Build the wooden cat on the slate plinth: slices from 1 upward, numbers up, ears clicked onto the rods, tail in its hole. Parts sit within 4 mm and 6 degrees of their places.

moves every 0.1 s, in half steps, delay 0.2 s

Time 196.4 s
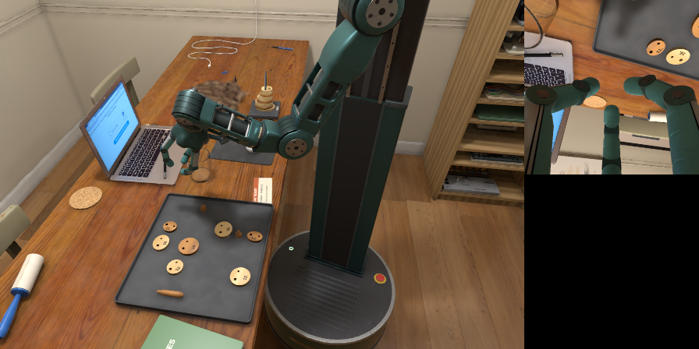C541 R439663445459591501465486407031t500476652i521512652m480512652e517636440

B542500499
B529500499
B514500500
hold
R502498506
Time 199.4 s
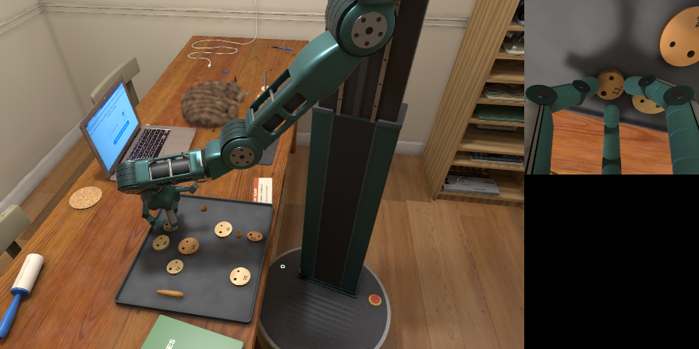C541 R430698425500600500462500407031t500476652i521512652m480512652e487622415

R500504500
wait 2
Ri498499500m502499500
Ri496498500m504498500
hold
Ri496498500m501500500
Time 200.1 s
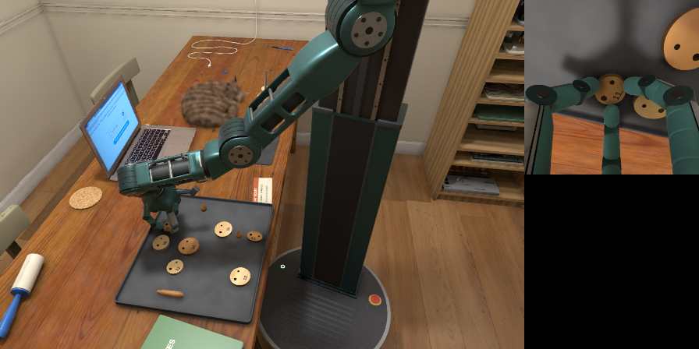C541 R430700425500600500462500407030t500476652i520512652m480511652e486622415

Rt500504499i496498498m504498498
Rt500507497i492496496m508495496
Rt500509497i491495495m510494495
Ri491495496m510494496
Rt500507497m510494495
hold
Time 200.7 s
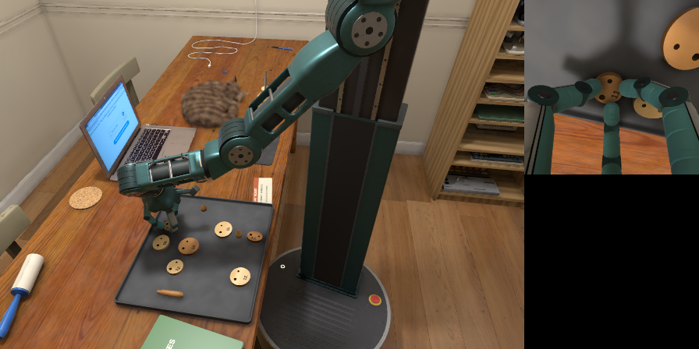C541 R430699425500600500462500407022t500479652i516509652m484509652e486622415

Rt500507497
hold
R500496500
R500488500
R500470500
R500452500500496498500
R500432498500472498500
R498416496498444500500
R500414496500428500500
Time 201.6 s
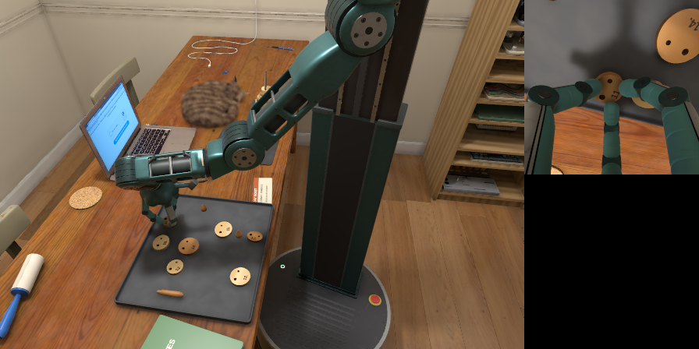C541 R430692425500600500464500407022t500479652i516509652m484509652e488623416

R500418496500422500500
R500424494502422500500
R498428490500422500500
R494430488500422500500
R494430486500422500500
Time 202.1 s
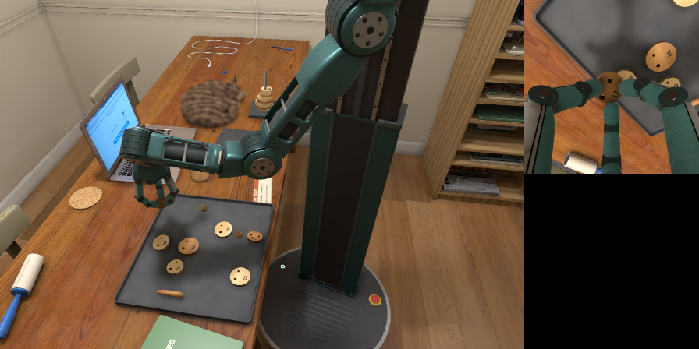C541 R430671424500600500527500404022t500479652i516509652m484509652e497630415

R494430482500422500500
R491430474500422500500
R485438460500424500500
R481452450500428500500
R483484452500444500500
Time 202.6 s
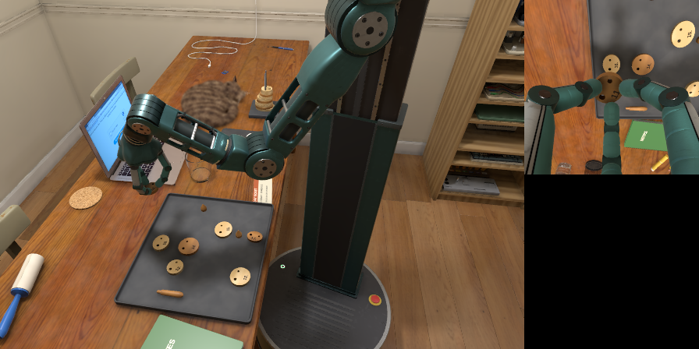C541 R428654419500600500582500443022t500479652i516509652m484509652e498631416

R487510464500464500500
R494518480
R498508494498496500500
hold
hold
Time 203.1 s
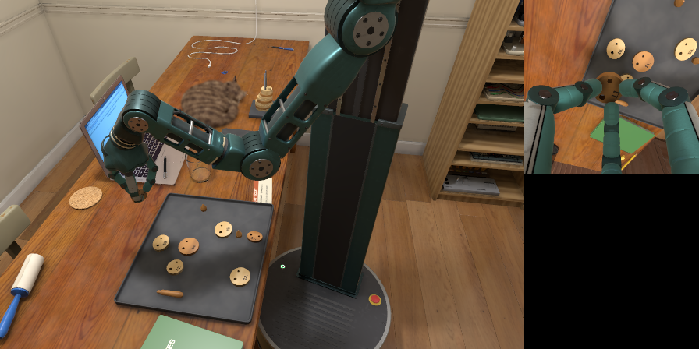C541 R424652410500600501597500475022t500479652i516509652m484509652e496629414

hold
hold
B499500500
B494500500
B488500500
B481500500
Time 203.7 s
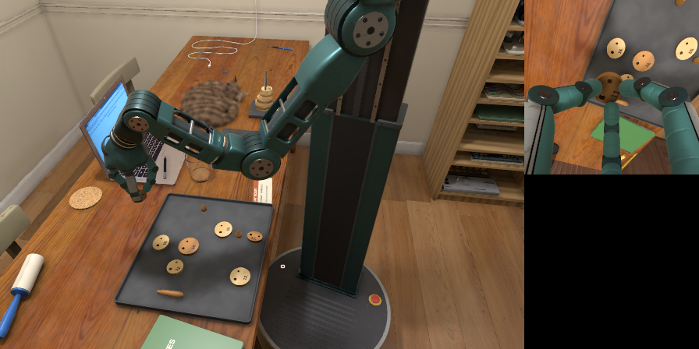C541 R424652410500600500597500474022t500479652i516509652m484509652e496629414

B475500500
B468500500
B462500501
B456500501
B450500501
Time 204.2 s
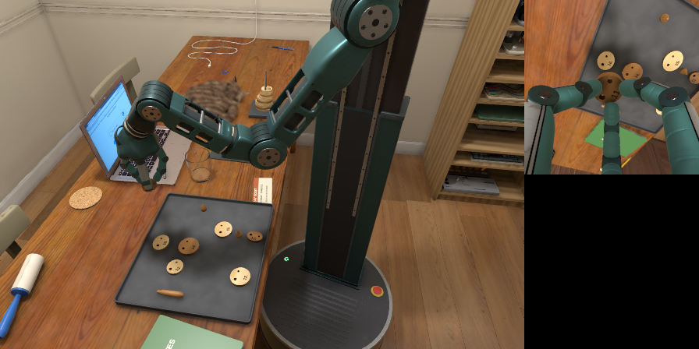C541 R429652421500600500597500474022t500479652i516509652m484509652e500629424

B445500501
B441500501
B437500501
B433500500
B429500501
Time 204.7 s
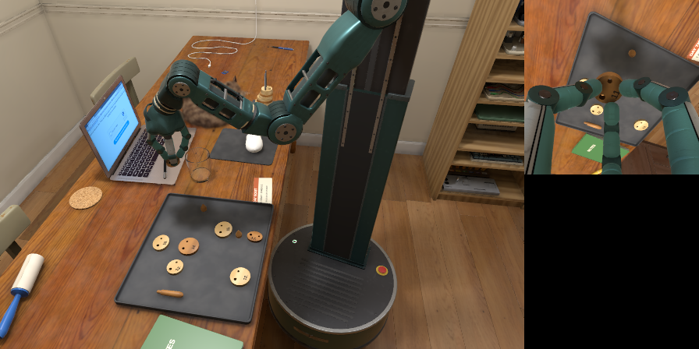C541 R440652445500600500597500475022t500479652i516509652m484509652e511629447

B426500501
B425500501
B423500501
B422500501
B421500501
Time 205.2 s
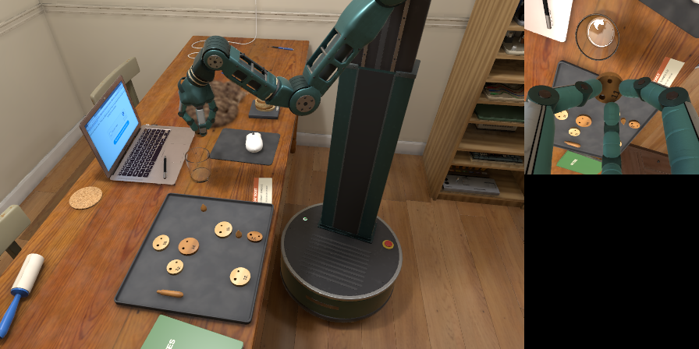C541 R455652479500600500597500475022t500479652i516509652m484509652e525629480

B422500501
B423500501
B424500501
B425500500
B428500500
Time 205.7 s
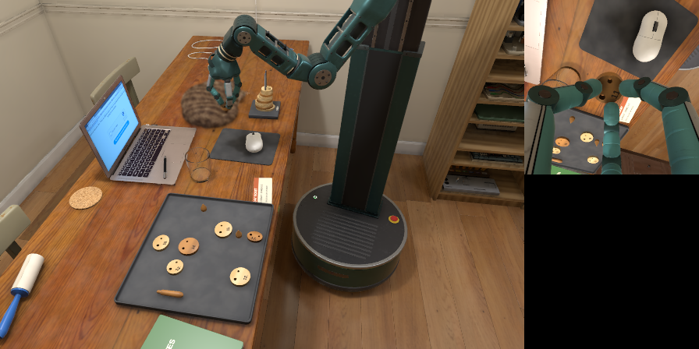C541 R471652515500600500597500475022t500479652i516509652m484509652e541629516

B431500501
B434500501
B438500501
B443500501
B448500501
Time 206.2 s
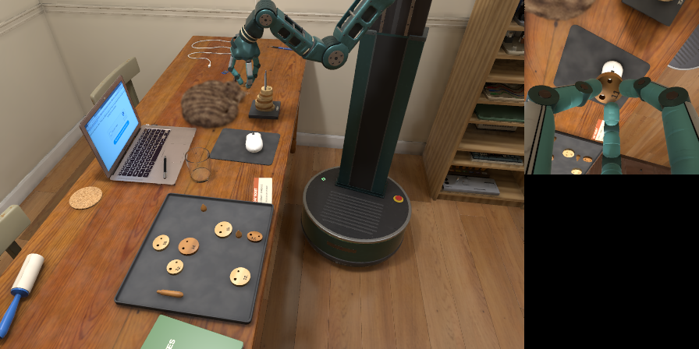C541 R485652548500600500597500475022t500479652i516509652m484509652e556629550

B453500500
B459500500
B464500500
B471500500
B477500500
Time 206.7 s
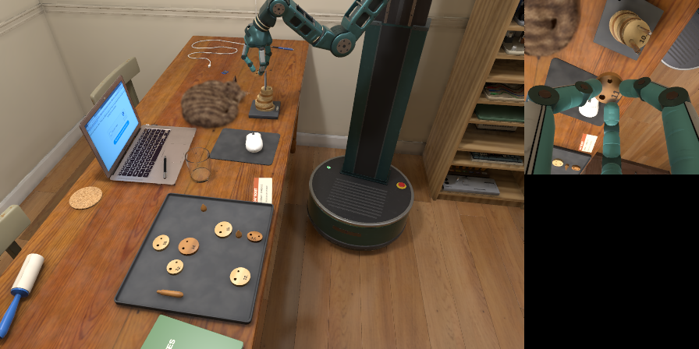C541 R495652570500600500597500476022t500479652i516509652m484509652e566629573

B484500500
B491500500
hold
hold
R508502508
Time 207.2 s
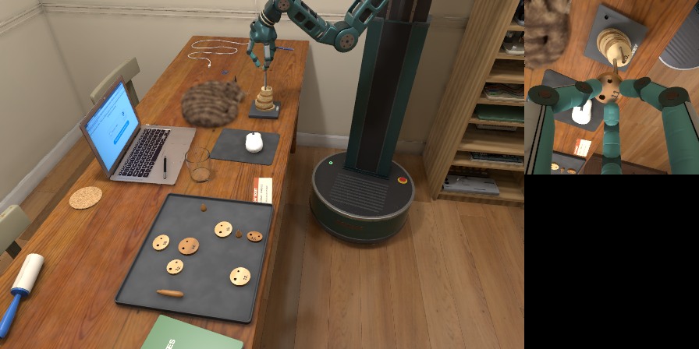C541 R499652578500600500597500476022t500479652i516509652m484509652e570629583

R518504520500502500500
R523512523500504500500
R516516516
R508512508
hold
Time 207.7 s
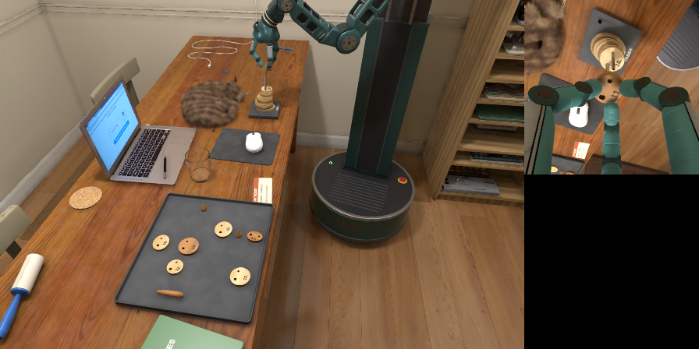C541 R502653581500600500597500474022t500479652i516509652m484509652e573631585

hold
hold
R500500500
hold
hold
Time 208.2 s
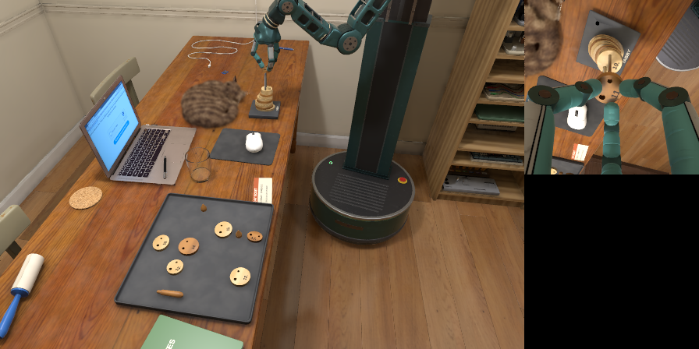C541 R502654582500600500597500474022t500479652i516509652m484509652e574632585

R500504500
R500508500
R500510500
R500510500
R500510500
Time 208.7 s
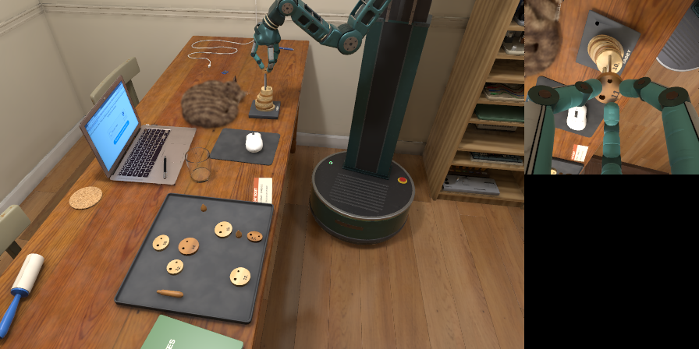C541 R502656582500600500597500474022t500479652i516509652m484509652e575632585

R500512500
R500514498
R500512498
R502506498
R502504498
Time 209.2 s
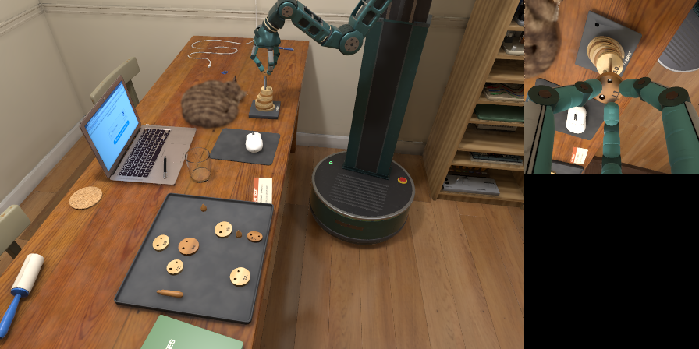C541 R502658582500600500597500474022t500479652i516509652m484509652e576633585

hold
hold
R502516498
R502534498
R500552498
R500560498
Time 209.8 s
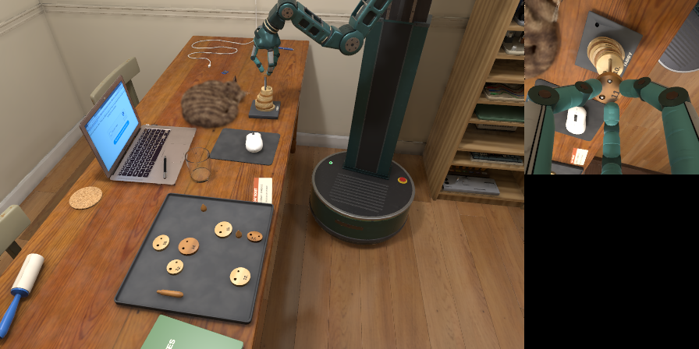C541 R502660582500600500597500474022t500479652i516509652m484509652e577633585

R502554498
R502540498
R500522498t500504498i495497497m506497497
Rt500499499i501501499m499501499
Rt500495501i506503501m494504501
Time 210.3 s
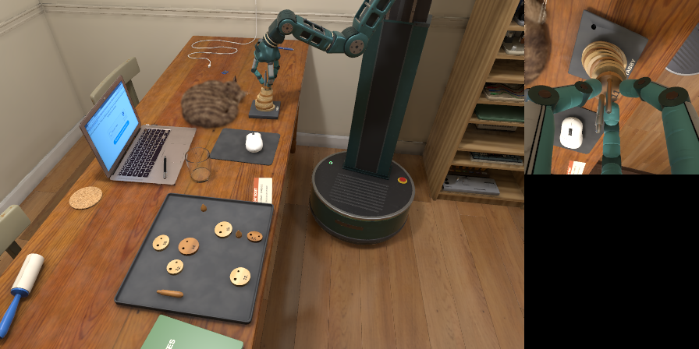C541 R502672582500600500597500474022t500479652i516509652m484509652e581636586

Rt500495501i507504501m493504501
R500500500
Ri503502500
hold
hold
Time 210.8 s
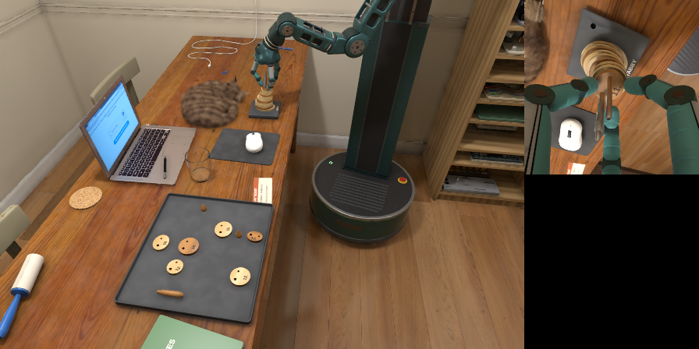C541 R502673582500600500597500474035t500474652i522513652m478513652e581636586

R500480500
R500456500
R500428500
R502412496500502500500
R503414474500510500500
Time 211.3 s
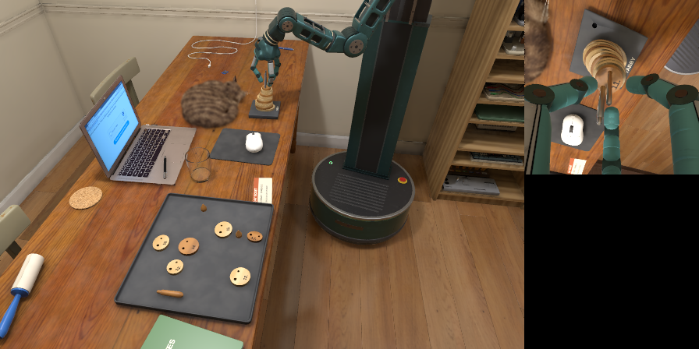C541 R502668582500600500597500474036t500473652i523513652m477513652e580635586

R509436446500518498500
R514480420500526498500
R516520408500532500500
R518548408500536500500
R516560416500538500500
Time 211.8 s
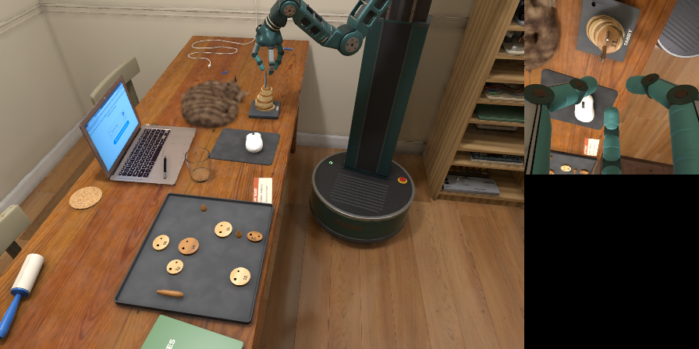C541 R504654570500600500592500460036t500473652i523513652m477513652e574631580

R512572424500538500500
R510580434500536500500
R509588446500534500500
R507588458500530500500
R505574472498520500500
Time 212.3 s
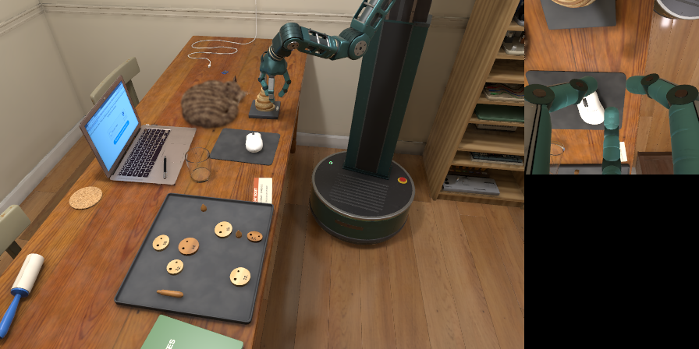C541 R508671550500600500574500433036t500473652i523513652m477513652e577630570

R504552484498512500500
R502526494
R500508498
R500500500
hold
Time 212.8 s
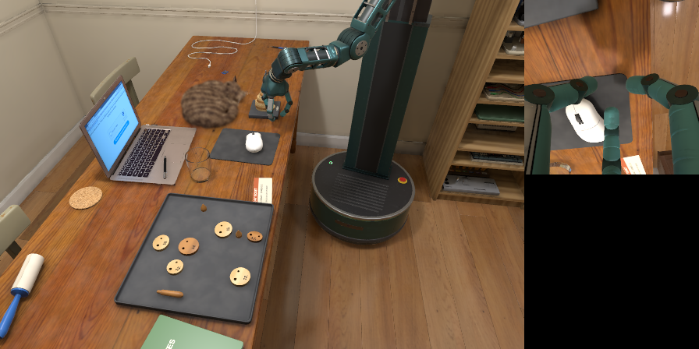C541 R508685545500600500565500424036t500473652i523513652m477513652e576629566

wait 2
B501500500
B506500500
B513500500
B520500500
B527500499
B535500498
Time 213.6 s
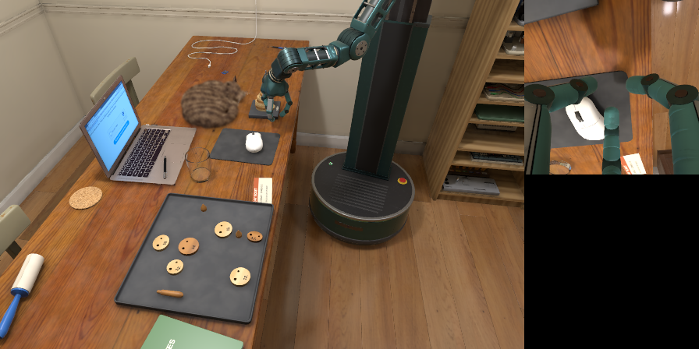C541 R508685543500600499565499424036t500473652i523513652m477513652e575629564

B542500498
B547500498
B553500498
B558500498
B563500498
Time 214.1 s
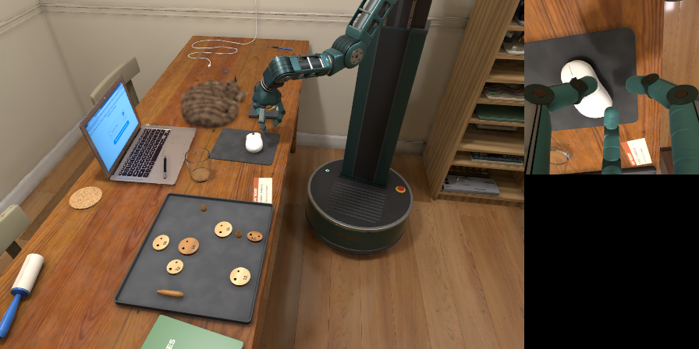C541 R500685527500600500564500424036t500473652i523513652m477513652e568629547

B567500497
B570500497
B573500497
B575500497
B577500497
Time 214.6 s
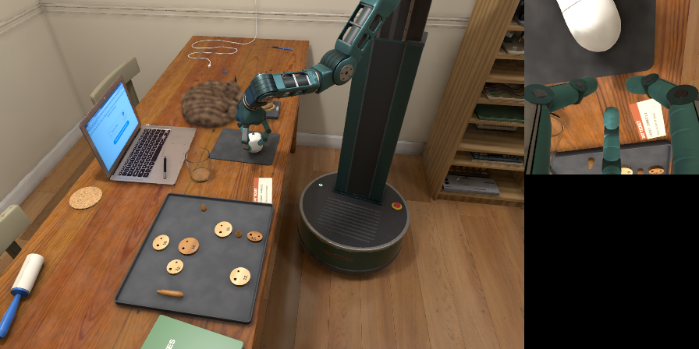C541 R487685498500600500564500423036t500473652i523513652m477513652e554629518

B578500497
B578500497
B577499497
B575499497
B573500498
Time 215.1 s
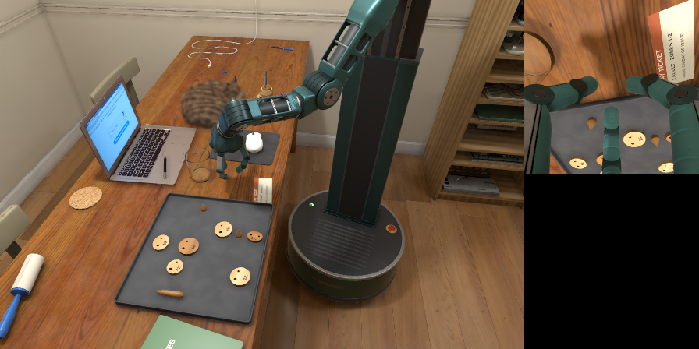C541 R470685463500600500563500422036t500473652i523513652m477513652e538629483

B571500499
B568500498
B564500498
B559500498
B554500498
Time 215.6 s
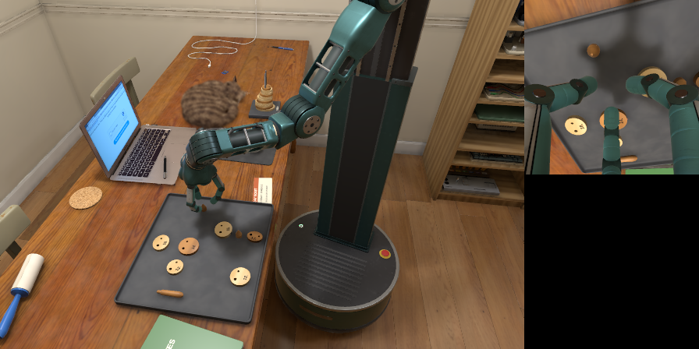C541 R454685431500600500562500422036t500473652i523513652m477513652e522629450

B548500498
B542500499
B535500498
B529500499
B522500499
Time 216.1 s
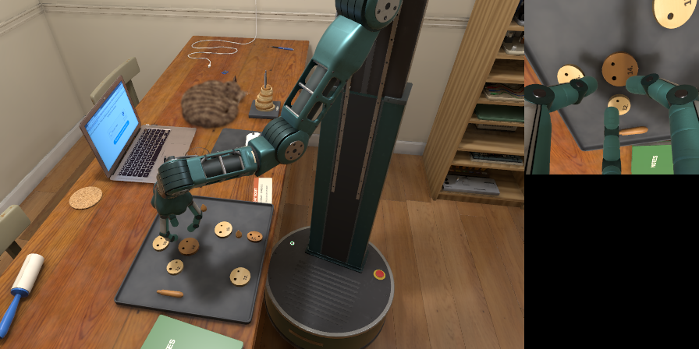C541 R442685407500600500562500421036t500473652i523513652m477513652e511629426

B515500500
hold
hold
hold
hold
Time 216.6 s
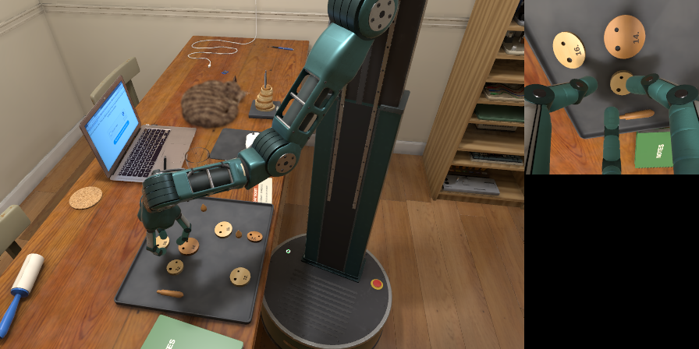C541 R438685398500600500562500421036t500473652i523513652m477513652e506629417

hold
hold
R502512484
R505524472500498500500
R505534472
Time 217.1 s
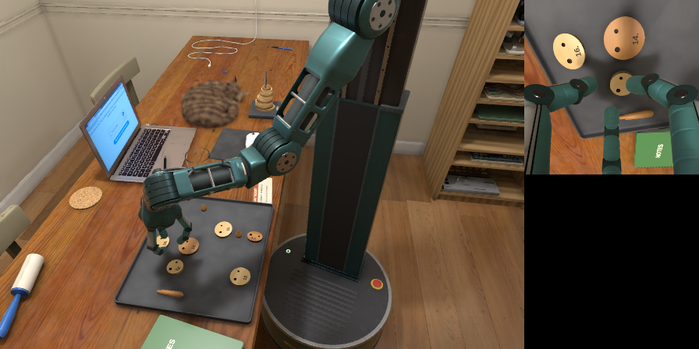C541 R438685398500600500562500421036t500473652i523513652m477513652e506629417

R504536480
R500526490
hold
hold
hold
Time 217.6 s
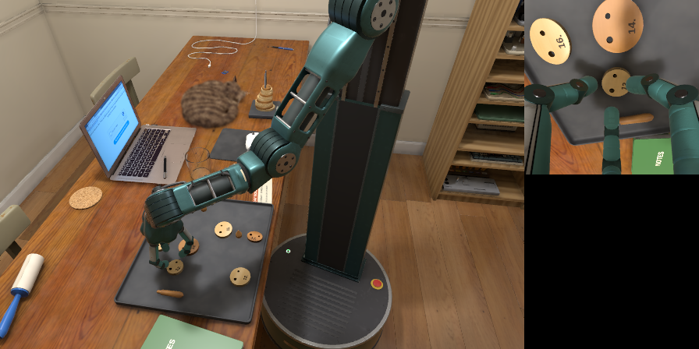C541 R439693393501600500562500422036t500473652i523513652m477513652e505627414

R506500496
R510502490
R508510490
R504518494
R504524496
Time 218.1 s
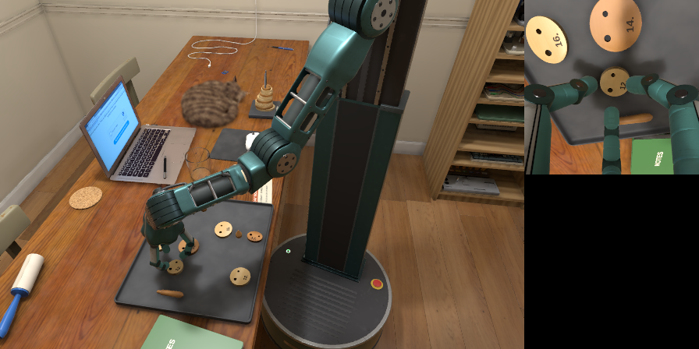C541 R439693392500600500562500422036t500473652i523513652m477513652e506627414

R504526496
R502522498
R500516500
R500508500
R500504500
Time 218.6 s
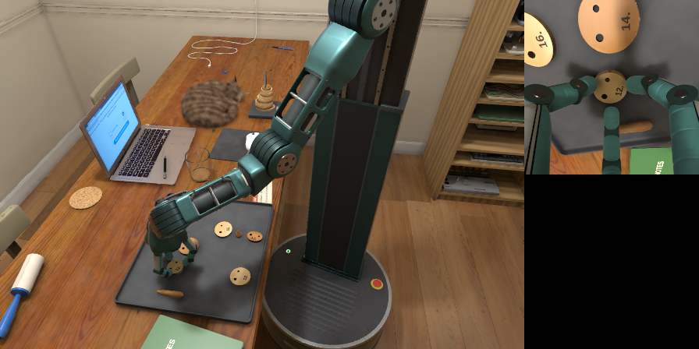C541 R440698391500600500562500422036t500473652i523513652m477513652e505627412

hold
Rt500505500i496498500m504498500
Rt500501500
Rt500499500m504498500
Rt500498500i496498500m499501500
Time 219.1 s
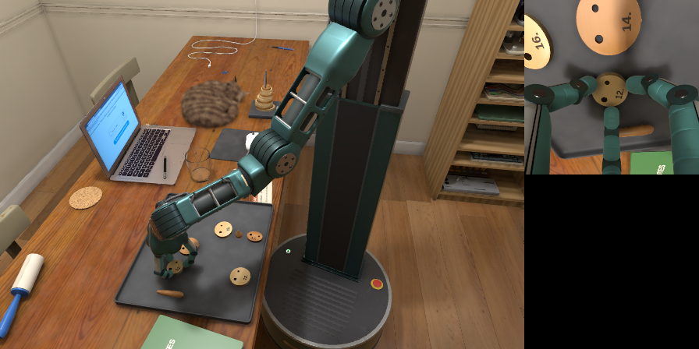C541 R440700391500600500562500422035t500474652i523513652m478513652e505627412

Ri496498500
Ri496498500
Ri496498500
Ri496497500
Ri495497500
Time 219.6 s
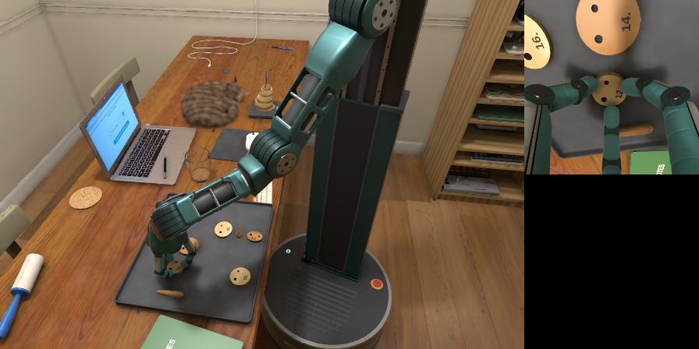C541 R441699391500600500562500422032t500474653i518510652m478513653e505627412

hold
Ri495497500
Ri495497500
Ri495497500
Ri495497500
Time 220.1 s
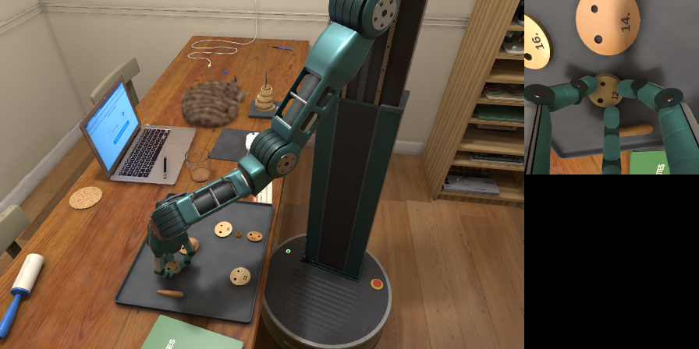C541 R441699391500600500562500422029t500474653i514508653m478513653e505627412

Ri494497499
Ri494497499
Rt500502500i497499499m501499500
Rt500505498i494497496m506497498
Rt500509497i490494494m510494496
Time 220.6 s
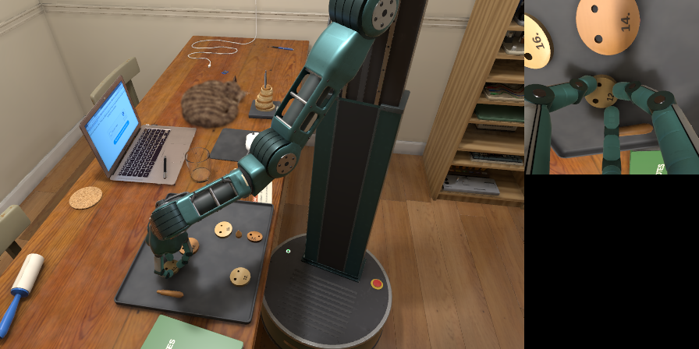C541 R441699391500600500562500422026t500472653i509505653m478513653e505627412

Rt500511496i488493492m512493495
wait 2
R500498500
R500492500
R500474500t500509497i490494494m510494496
R500454500500498500500t500508497i491495495m508495496
R500428504500496500500
R498408510500492500500
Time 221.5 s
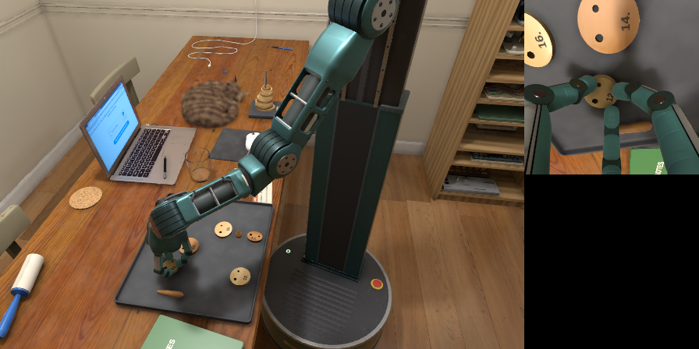C541 R440697391500600500562500422025t500473653i509505653m478513653e506627413

R496396520500486500500t500509497i490494494m509495496
R497396530500482500500t500510496i489494493m511494495
R497400544500482500500t500511496i489493493m512493495
R495406556502480498500
R494416568502480498500
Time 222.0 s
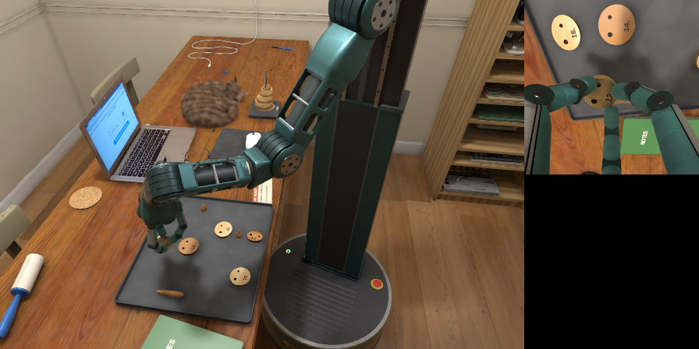C541 R440674395500600499569500428025t500472653i508505653m478513652e508630416

R490426578500480500500
R490440590500480500500
R490452598502480500500t500509497i490494494m510494496
R490464602502480498500t500508497i492495495m508495496
R490476604500480500500
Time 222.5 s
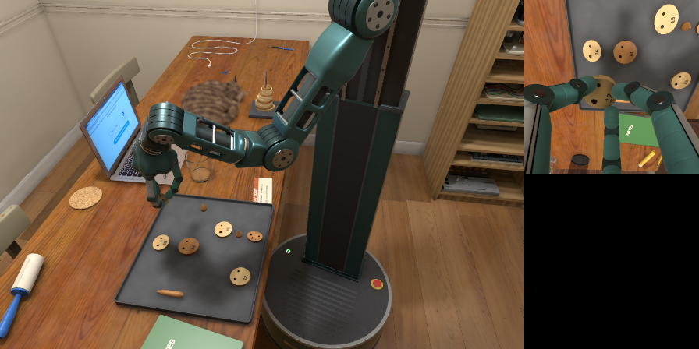C541 R438654412500600499581500441025t500472653i508505653m478513653e505630423

R490492606500482500500
R490506600500486500500t500509497i491495494m510494496
R492514578500490500500t500510497i490494494m511494496
R495518552t500509497i491495495m509495497
R499512524502498500500t500508497i492495495
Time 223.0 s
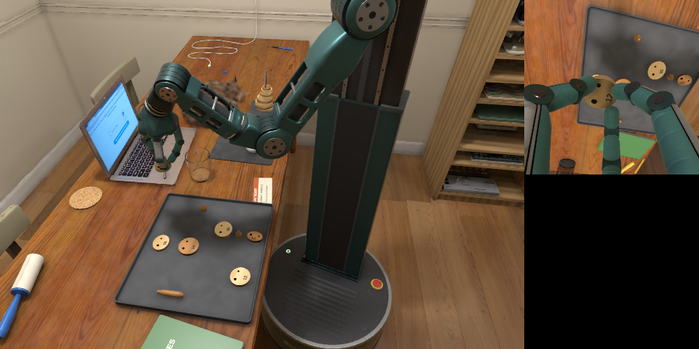C541 R436649439500600500589500455025t500472653i508505653m478513652e504631436

hold
R500500500
hold
R500500500
B496500500
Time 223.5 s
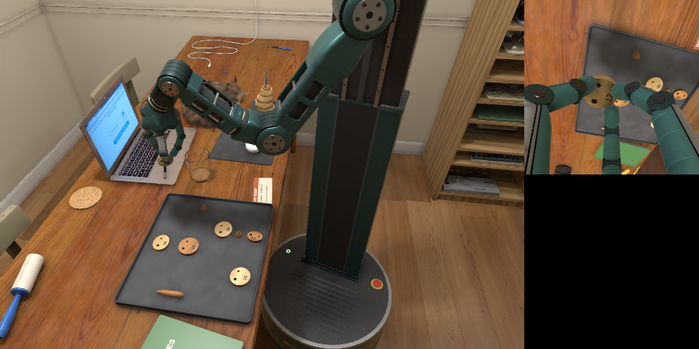C541 R436652446500600500590500457025t500472653i508505653m478513653e505632439

B489500500
B481500500
B473500501
B465500501
B457500501
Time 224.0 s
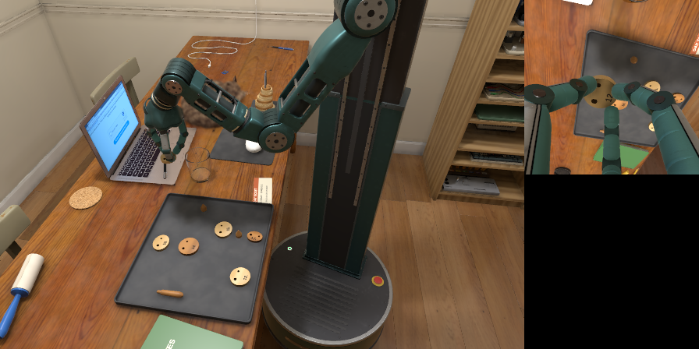C541 R437652450500600501590500457025t500472653i508505653m478513653e507632443

B450500501
B444500502
B439500502
B435500502
B430500502
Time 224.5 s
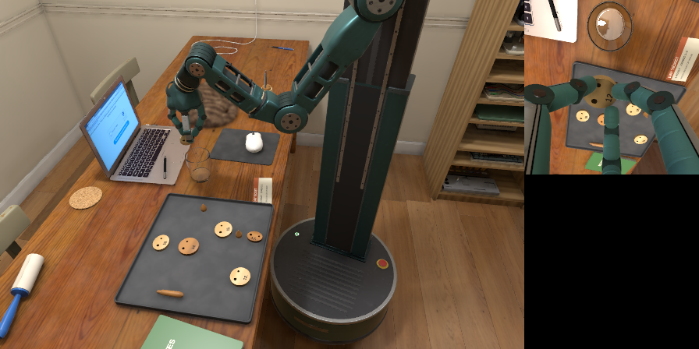C541 R448652472500600500590500457025t500472653i508505653m478513653e516632463

B427500503
B425500503
B424500502
B424500502
B424500502
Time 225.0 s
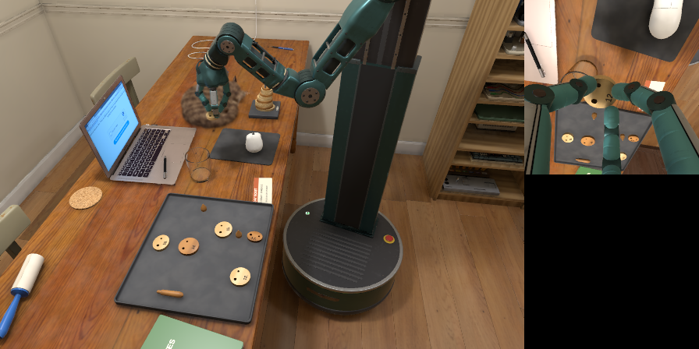C541 R464652504500600500591500458025t500472653i508505653m478513653e532632495

B426500503
B428500502
B432500502
B436500502
B441500502
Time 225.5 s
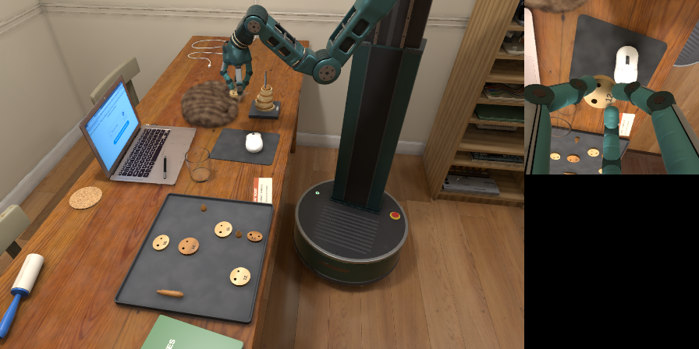C541 R480652538500600500591500459025t500472653i508505653m478513653e548632529

B446500502
B453500501
B460500501
B468500501
B475500501
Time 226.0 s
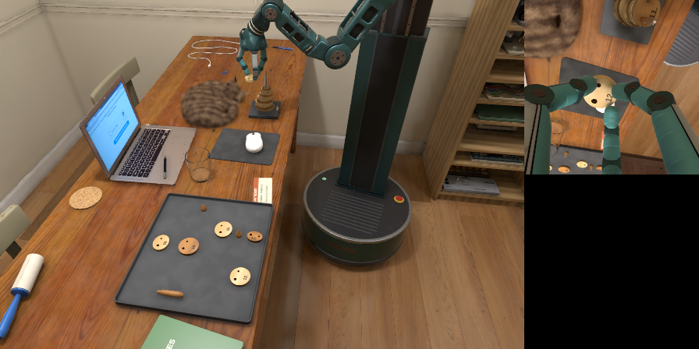C541 R491652563500600500591500459025t500472653i508505653m478513653e560632556

B483500500
B491500500
hold
hold
hold
